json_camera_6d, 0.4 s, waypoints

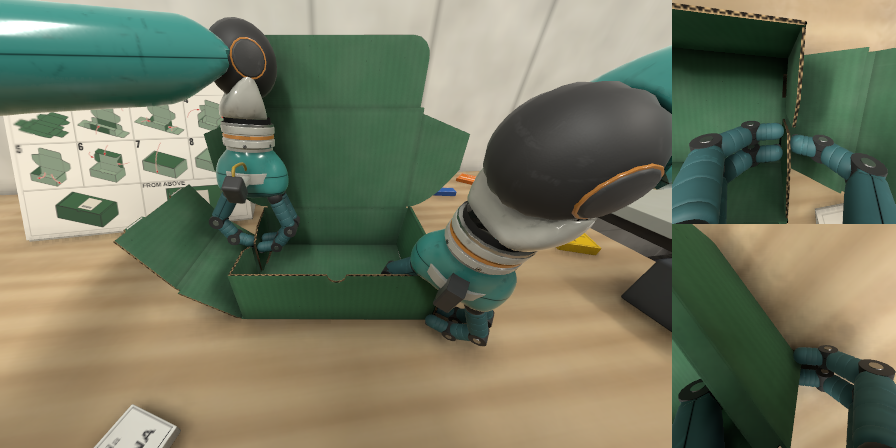R 114 116 303, -5 66 75, 81 47 -35, 14, tips 0 -15 126, 12 17 129, -12 16 128. L -117 36 346, -7 89 45, -100 -6 -5, 5, tips 0 14 128, 12 -9 130, -12 -9 129. Base. Head 0 33. Camera 269, 0 -84 -55
{"right": {"position": [0.114, 0.116, 0.303], "rotation": [0.580, -0.591, 0.560, 0.813, 0.465, -0.351], "gripper": 0.014, "thumb": [0.000, -0.015, 0.126], "index": [0.012, 0.017, 0.129], "middle": [-0.012, 0.016, 0.128]}, "left": {"position": [-0.117, 0.036, 0.346], "rotation": [0.022, 0.454, -0.891, -0.997, -0.055, -0.053], "gripper": 0.005, "thumb": [0.000, 0.014, 0.128], "index": [0.012, -0.009, 0.130], "middle": [-0.012, -0.009, 0.129]}, "base": [0.000, 0.000, 0.000], "head": [0.000, 0.577]}

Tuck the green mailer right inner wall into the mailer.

{"right": {"position": [0.115, 0.118, 0.304], "rotation": [0.580, -0.591, 0.561, 0.813, 0.466, -0.350], "gripper": 0.000, "thumb": [0.000, -0.012, 0.127], "index": [0.012, 0.012, 0.127], "middle": [-0.012, 0.012, 0.127]}, "left": {"position": [-0.118, 0.005, 0.321], "rotation": [-0.011, 0.588, -0.809, -1.000, -0.022, -0.002], "gripper": 0.018, "thumb": [0.000, 0.018, 0.129], "index": [0.012, -0.017, 0.130], "middle": [-0.012, -0.017, 0.130]}, "base": [0.000, 0.000, 0.000], "head": [0.000, 0.576]}
